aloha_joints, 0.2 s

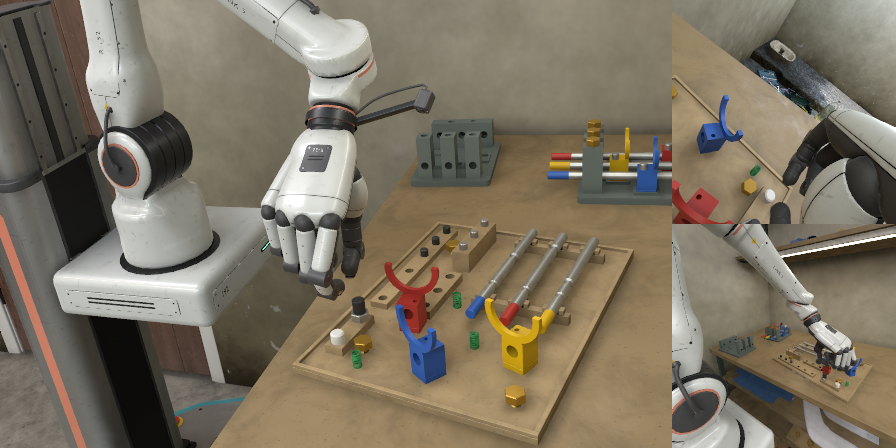R joints 7 -3 129 -65 69 91, 449 -186 87, 0 -2 -100, -2 -100 2, 11, tips 24 43 155, 25 90 156, 9 62 105, -14 57 94, -31 55 84. Torso joints 429. Base. Camera 766 -903 541, -36 83 -42, 93 34 -13
[0.125, -0.060, 2.260, -1.136, 1.208, 1.595, 0.08, 0.024, 0.043, 0.155, 0.025, 0.090, 0.156, 0.009, 0.062, 0.105, -0.014, 0.057, 0.094, -0.031, 0.055, 0.084, 0.429, 0.000, 0.000, 0.000]

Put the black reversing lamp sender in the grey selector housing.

[0.080, 0.015, 2.230, -1.111, 1.269, 1.705, 0.09, 0.024, 0.043, 0.155, 0.024, 0.090, 0.156, 0.009, 0.062, 0.106, -0.014, 0.057, 0.094, -0.030, 0.055, 0.085, 0.429, 0.000, 0.000, 0.000]
